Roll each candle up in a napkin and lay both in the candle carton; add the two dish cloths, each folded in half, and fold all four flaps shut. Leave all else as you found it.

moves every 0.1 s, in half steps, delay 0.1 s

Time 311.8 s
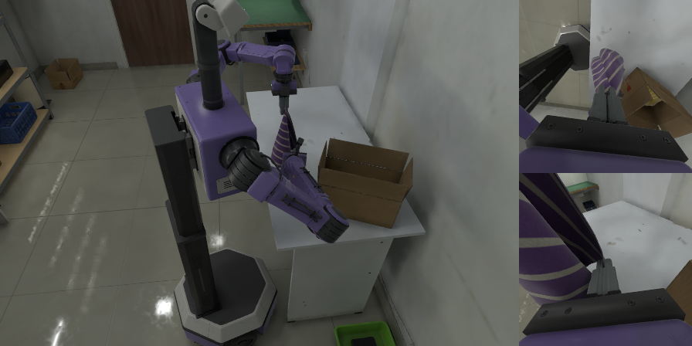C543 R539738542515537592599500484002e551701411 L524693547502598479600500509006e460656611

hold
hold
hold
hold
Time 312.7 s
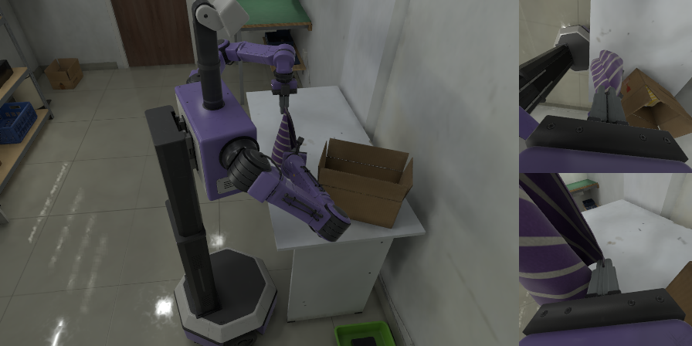C543 R539737542514539591599500485002e553699413 L524692549502598479600500509006e458656611

R497472512473492502500 L514500593502500500500
R498470510471492502500 L516500590506500501500
R504466511471492502500 L520502591508500502500
R506464512471492502500 L524506592512500501500
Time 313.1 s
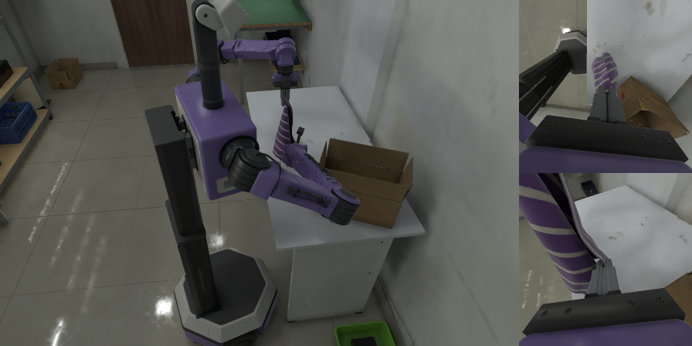C543 R538733544511552585599498488002e560688419 L526692564502598479600500509006e452656612

R513462513469492499500 L528508593514500501500
R517458514469492501500 L531512591514500501500
R521456515469492501500 L535512588514500501500
R525456516469494501500 L540512585514500501500
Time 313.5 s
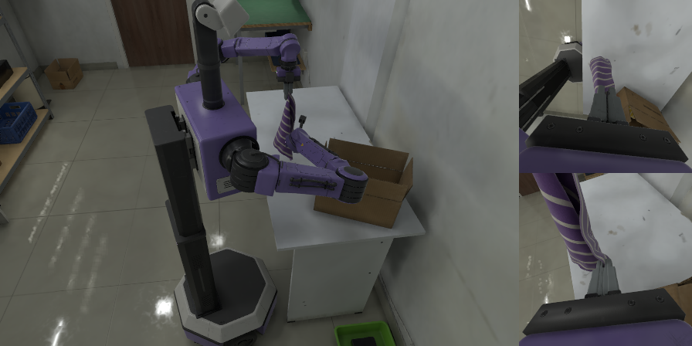C543 R540727546507565576600497493002e564673427 L530693578501599485600500509006e451655612

R530454519469494501500 L545514580
R534452522467492501500 L551514575
R542450524467492501500 L558514571
R549448528465490500500 L565514568
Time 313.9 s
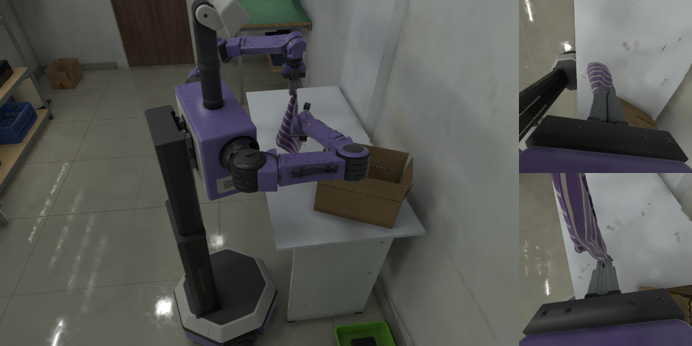C543 R544720548505577564600497497002e565659435 L537695591500600491600501509006e455654611

R555450527467492503500 L570516563
R560452526467492503500 L573516558
R565460521471492502500 L575518550
R567466519473492500500 L577518540e573506476
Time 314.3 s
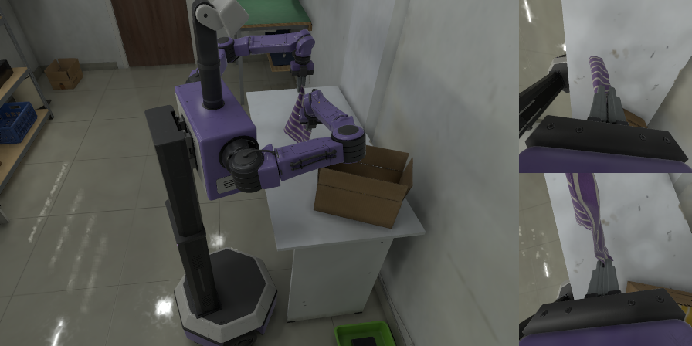C543 R553713553502587549600497502002e562650444 L547698601500600491600501509006e464653610

R572472516479494501500 L580518535e581508469
R575476515484496500500 L582518529
R581478514485496501500 L586520526
R587480514486496499500 L589520522
